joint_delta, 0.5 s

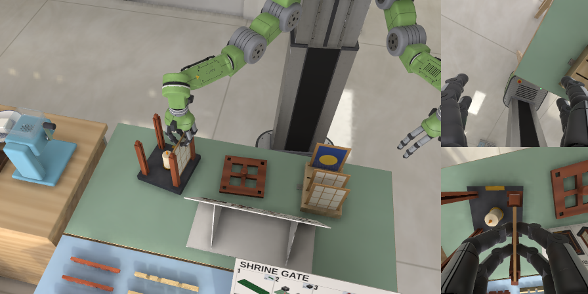R joints 39 6 58 38 133 128 21, 457 -512 991, -1 -2 -100, 28 96 -2, 0, tips 18 -6 146, 18 8 146, -18 7 146, -18 -7 146. L joints 15 -35 85 58 128 137 -138, 427 289 1011, 0 0 -100, 32 -95 0, 126, tips 18 74 147, 18 -74 147, -18 -74 147, -18 74 147. Torso joints 837. Base. Camera 1245 -310 2031, -59 -5 -80, -9 100 0

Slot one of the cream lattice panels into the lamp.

R500502463513526458527500t500513493i500481490m500480489r500518491 L499501500499500500501500 B500500500
